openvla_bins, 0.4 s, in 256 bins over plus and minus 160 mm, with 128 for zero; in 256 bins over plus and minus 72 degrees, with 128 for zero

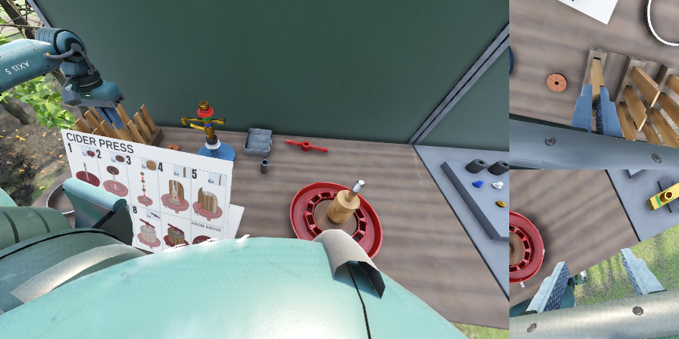R 478 92 214, 10 42 90, 93 29 -24, 66. L -422 -138 565, -1 64 77, -100 -5 3, 7. Base. Head 22 50. Camera 535, 0 -64 -77

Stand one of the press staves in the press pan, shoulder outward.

128 128 128 128 128 128 154 184 125 104 128 138 140 1 128 128 128 128 128
